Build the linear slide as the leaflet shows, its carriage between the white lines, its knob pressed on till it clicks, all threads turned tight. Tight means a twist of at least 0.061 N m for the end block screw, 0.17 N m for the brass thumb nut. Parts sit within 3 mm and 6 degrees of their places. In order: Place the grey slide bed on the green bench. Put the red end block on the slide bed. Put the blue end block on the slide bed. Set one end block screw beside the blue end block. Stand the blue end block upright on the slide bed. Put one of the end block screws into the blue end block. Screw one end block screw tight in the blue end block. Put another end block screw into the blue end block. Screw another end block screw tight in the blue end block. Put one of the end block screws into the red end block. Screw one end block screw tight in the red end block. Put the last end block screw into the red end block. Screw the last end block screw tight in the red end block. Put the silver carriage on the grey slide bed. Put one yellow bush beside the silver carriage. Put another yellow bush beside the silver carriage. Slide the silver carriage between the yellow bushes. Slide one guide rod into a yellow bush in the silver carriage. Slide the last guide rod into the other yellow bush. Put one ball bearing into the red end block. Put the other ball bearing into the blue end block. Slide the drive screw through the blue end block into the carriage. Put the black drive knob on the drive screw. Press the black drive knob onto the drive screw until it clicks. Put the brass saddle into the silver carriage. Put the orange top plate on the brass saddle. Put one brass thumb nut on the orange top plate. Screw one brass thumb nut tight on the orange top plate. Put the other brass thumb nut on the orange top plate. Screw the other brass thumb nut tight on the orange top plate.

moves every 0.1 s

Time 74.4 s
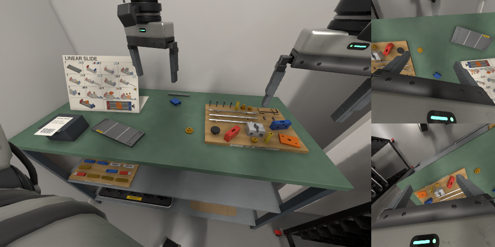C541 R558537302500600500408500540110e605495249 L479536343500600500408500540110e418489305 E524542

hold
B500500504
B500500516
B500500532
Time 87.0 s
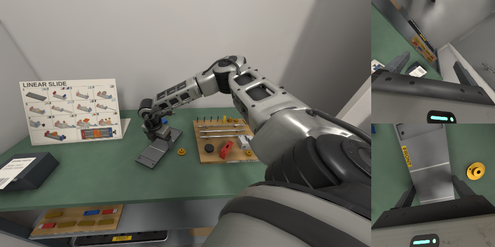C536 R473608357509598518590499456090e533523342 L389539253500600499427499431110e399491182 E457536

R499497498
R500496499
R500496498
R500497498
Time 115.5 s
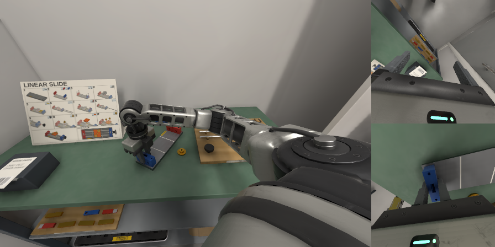C536 R461603332501600499544500590024e531560338 L389538253500600500427500431110e399491182 E457536

hold
R501499500
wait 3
R500500500
hold
hold
R501499501
hold
hold
R500500501
hold
R501501500
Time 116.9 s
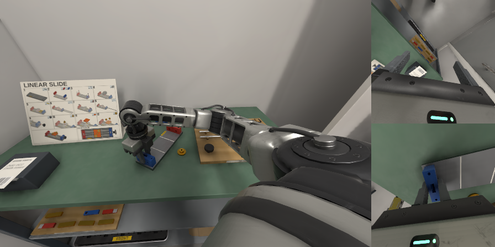C536 R460603332501600499544500590024e531560338 L389538253500600500427500431110e399491182 E457536

hold
hold
hold
R500500501500500500510
R500500501500500500508
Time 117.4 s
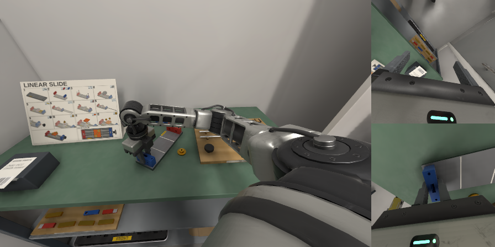C536 R460604332500600500544500590026e531560338 L389538253500600500427500431110e399491182 E457536

hold
hold
R500500499
hold
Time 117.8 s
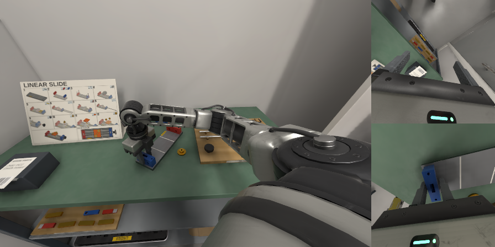C536 R461603332500600500544500590032e531560338 L389538253500600500427500431110e399491182 E457536

hold
hold
R500489500
R502479502e500486505
R509476511500497500500e509479508
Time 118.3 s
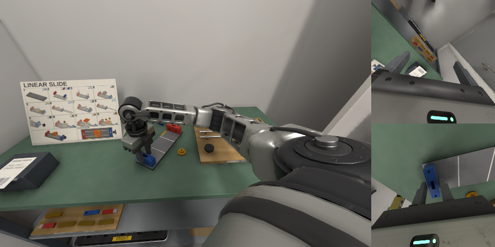C536 R461599332500600500544500590032e531558339 L389538253500600500427500431110e399491182 E457536

R519479522500494500500e520480508
R527484532500493500500
R533490539500492500496
R536494542500491500500
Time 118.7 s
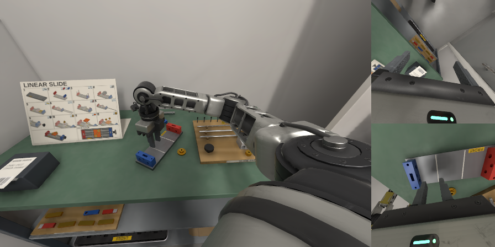C536 R472592346500600500535500594028e542551341 L389538253500600500427500431110e399491182 E457536

R536495542500491500500
R536496542500491500500
R536498542500491500500
R536498542500491500500
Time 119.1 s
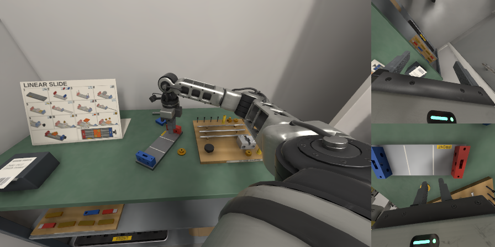C536 R488590364500600499521501598028e555547341 L389538253500600500427500431110e399491182 E457536

R536498542501491500500
R535499542501490500500
R535500542501490500500
R536500542500491500500
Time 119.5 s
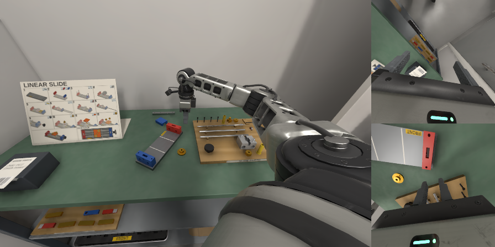C536 R503590383500600500507500600028e561544340 L389538253500600500427500431110e399491182 E457536

R536501542500491500500
R533504539501491500500
R527507532501493499500
R516506518501496499500
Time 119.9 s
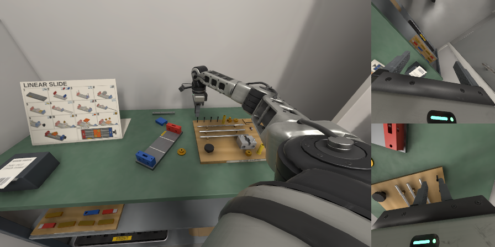C536 R518591399500600499495501600028e559543340 L389538253500600500427500431110e399491182 E457536

R505502506
R500500501
hold
R499502500
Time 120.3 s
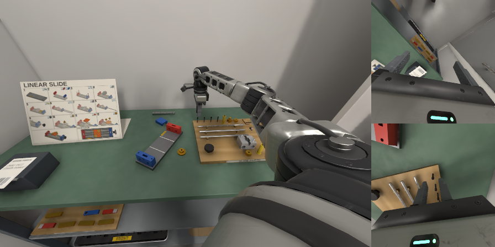C536 R519592401500600500494500600028e558543341 L389538253500600500427500431110e399491182 E457536

R498509500
R497517500
R498517500
R499512500500499500500
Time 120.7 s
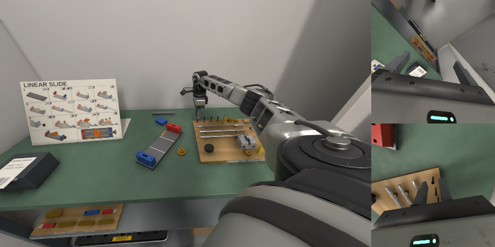C536 R518597401500600500494500600028e558545340 L389538253500600500427500431110e399491182 E457536

R499506500
hold
R500501500
R501500500500500500472
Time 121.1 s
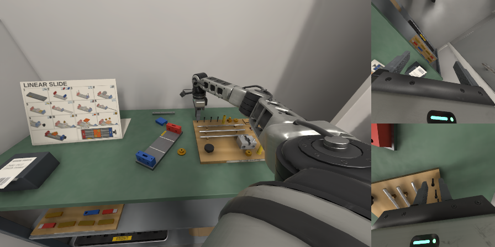C536 R518599401500600500493500600028e557546340 L389538253500600500427500431110e399491182 E457536

hold
hold
hold
hold
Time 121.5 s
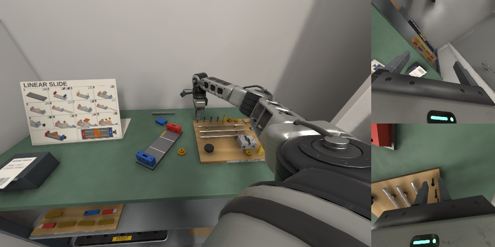C536 R518599401500600500493500600010e558546340 L389538253500600500427500431110e399491182 E457536

hold
hold
hold
R500495500
R499489499
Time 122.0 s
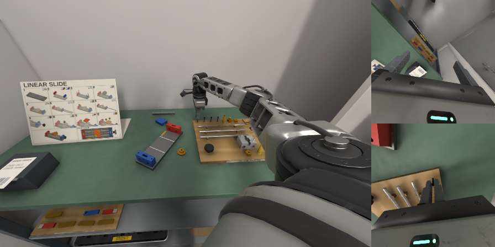C536 R518598401500600500493500600007e558545340 L389538253500600500427500431110e399491182 E457536

R497483496500501500500
R493479490500503500500
R484481478500506500500
R477485466499508500500
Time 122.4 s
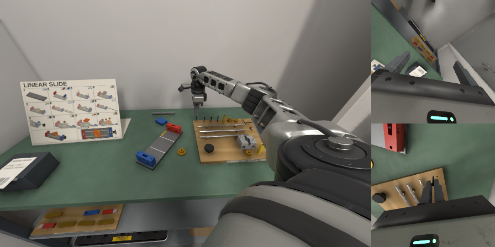C536 R514590396500600501498499600007e560543340 L389538253500600500427500431110e399491182 E457536

R473490460499508500500
R472492458499508500500
R471493458499508500500
R470494458499509500500
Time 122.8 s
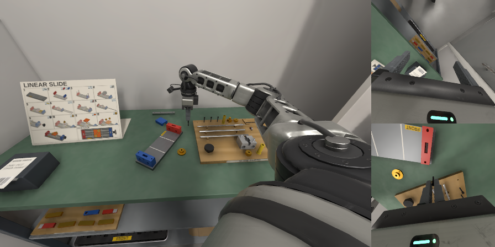C536 R502586378500600501510499599007e562544339 L389538253500600500427500431110e399491182 E457536

R471495458499509500500
R471496459499508500500
R471496459499508500500
R471496458500509500500
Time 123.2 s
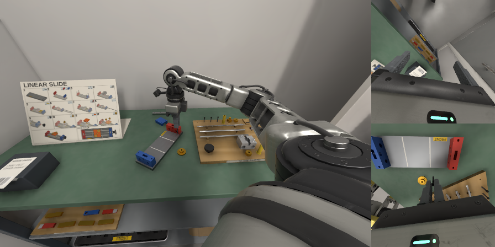C536 R490584360500600500523500597007e557545341 L389538253500600500427500431110e399491182 E457536

R471496458500509500500e480501504
R471497459499508500500e477493505
R471498459499508500500e475495504
R472499459500509500500e472494503
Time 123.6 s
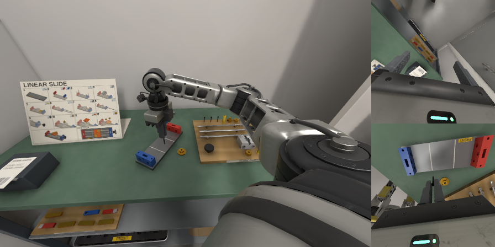C536 R477583341501600500535500594007e547544342 L389538253500600500427500431110e399491182 E457536

R474502463500508500500e473495502
R478504469499506501500
R487504481499504501500
hold
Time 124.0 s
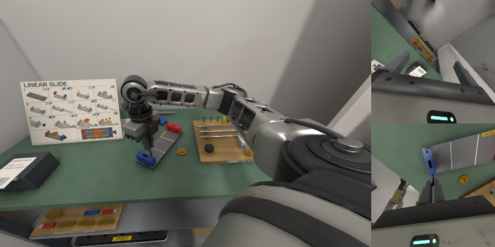C536 R468584328500600500544500590007e537544343 L389539253500600500427500431110e399491182 E457536

hold
hold
hold
R500502500
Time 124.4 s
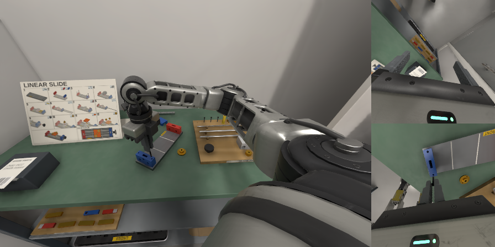C536 R468584328500600499544501590007e537544343 L389538253500600500427500431110e399491182 E457536

R501504500
R501505500
R500505500
R500505500
